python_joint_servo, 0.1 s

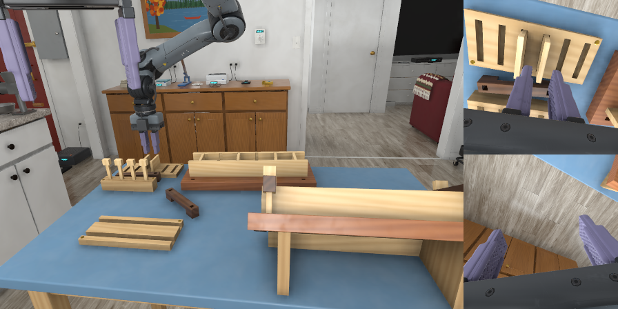R joints 124 -7 -122 116 -44 16 -150, 317 46 1227, 0 0 -100, 0 100 0, 94. L joints -37 42 -104 94 65 -38 17, -269 213 929, 0 0 -100, 58 82 0, 24. Torso joints 766. Base. Camera 680 42 1263, -83 41 -37, 46 89 -5
right.servo_j([2.156, -0.128, -2.128, 2.032, -0.770, 0.272, -2.609])
right.gripper.move(0.094)
left.servo_j([-0.642, 0.728, -1.808, 1.635, 1.126, -0.669, 0.290])
left.gripper.move(0.024)
torso.move(0.766)
base.move(0.000, 0.000, 0.000)

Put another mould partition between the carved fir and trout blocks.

left.servo_j([-0.672, 0.649, -1.803, 1.541, 1.134, -0.659, 0.294])
